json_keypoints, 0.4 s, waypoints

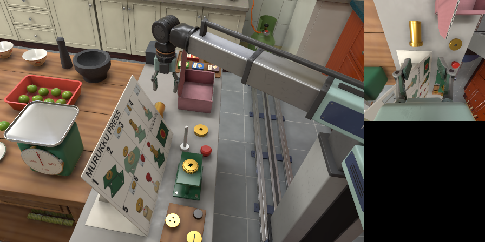R -308 -712 190, 1 0 -100, -5 100 0, 62. Base. Camera 506 -571 826, -71 -6 -70, -14 99 5
{"arm": {"points": [-309.4, -712.7, 310.2, -305.8, -753.2, 190.1, -309.7, -671.6, 190.3]}, "base": [0.0, 0.0, 0.000]}

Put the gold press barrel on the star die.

{"arm": {"points": [-361.5, -746.8, 184.3, -340.7, -788.1, 66.3, -340.9, -706.4, 66.0]}, "base": [-0.1, 0.0, 0.000]}
